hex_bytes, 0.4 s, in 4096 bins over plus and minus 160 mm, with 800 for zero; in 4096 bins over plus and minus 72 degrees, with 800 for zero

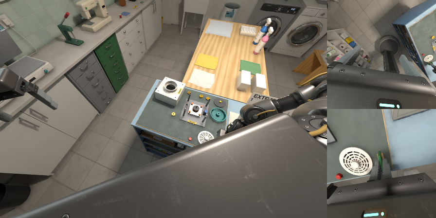R 341 693 197, 0 100 0, 93 0 -37, 8. L -386 289 175, 0 100 0, 94 0 34, 110. Base. Head -20 58. Camera 742, 0 85 53, 100 0 0

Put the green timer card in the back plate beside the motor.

8028027D1800800800FFF800800800800800800000800800800800800
